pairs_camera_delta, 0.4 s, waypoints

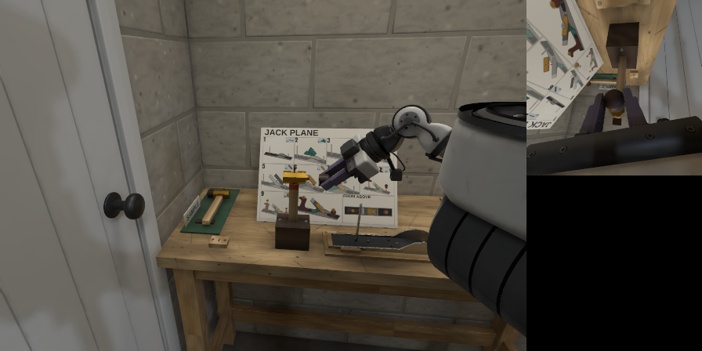R 156 11 689, -66 54 52, -11 62 -77, 28. Base. Camera 1294, -1 -92 -39

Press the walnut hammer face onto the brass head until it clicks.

position x=-8 y=-2 z=+5 rotation rx=-0.2 ry=+0.8 rz=+0.4 grip=-28
